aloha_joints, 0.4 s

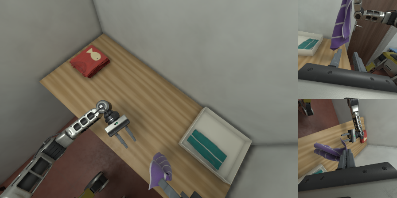R joints 81 27 -35 91 -80 99 -109, 456 -60 1217, 5 70 -71, 6 70 71, 2. L joints 40 27 -23 71 -61 92 -78, 478 107 996, -20 -97 -12, -98 20 1, 35. Torso joints 419. Base. Camera 483 61 1653, 31 17 -94, 64 -77 8
[0.699, 0.471, -0.404, 1.235, -1.060, 1.611, -1.362, 0.32, 1.412, 0.467, -0.608, 1.583, -1.394, 1.734, -1.906, 0.02, 0.419, 0.000, 0.000, 0.000]

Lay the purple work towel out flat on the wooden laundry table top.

[0.794, 0.372, -0.461, 1.113, -1.060, 1.671, -1.385, 0.32, 1.432, 0.452, -0.632, 1.505, -1.313, 1.771, -2.047, 0.03, 0.420, 0.000, 0.000, 0.000]
